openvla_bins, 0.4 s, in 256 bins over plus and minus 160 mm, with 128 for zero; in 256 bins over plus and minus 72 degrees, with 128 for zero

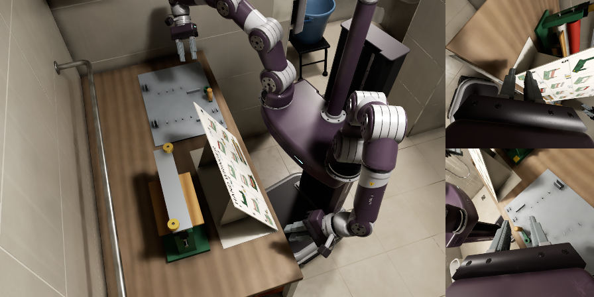R -135 -358 1465, 15 98 16, -94 9 33, 40. L 208 255 1129, -71 28 64, -51 -84 -20, 22. Base. Camera 1170, -3 -60 -80

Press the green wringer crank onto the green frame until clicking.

142 119 142 126 111 122 108 128 128 128 128 128 128 58 128 128 128
